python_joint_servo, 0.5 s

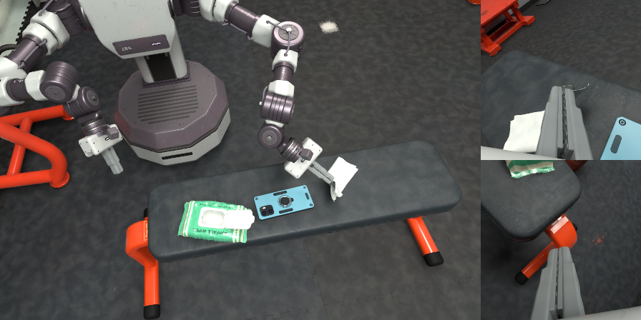R joints 89 32 -79 119 -84 -32 106, 575 -94 510, 60 19 -78, 75 -45 48, 0. L joints 80 50 -90 77 -47 -65 105, 704 515 477, 60 68 -42, 43 -72 -54, 2. Torso joints 221. Camera 1094 235 1301, -53 3 -85, 16 98 -7
right.servo_j([1.555, 0.565, -1.380, 2.076, -1.466, -0.561, 1.847])
right.gripper.move(0.000)
left.servo_j([1.394, 0.865, -1.573, 1.338, -0.813, -1.137, 1.841])
left.gripper.move(0.002)
torso.move(0.221)

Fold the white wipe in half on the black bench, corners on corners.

right.servo_j([1.557, 0.565, -1.379, 2.076, -1.467, -0.559, 1.848])
left.servo_j([1.333, 0.913, -1.513, 1.435, -0.729, -1.320, 2.049])
left.gripper.move(0.001)
torso.move(0.220)
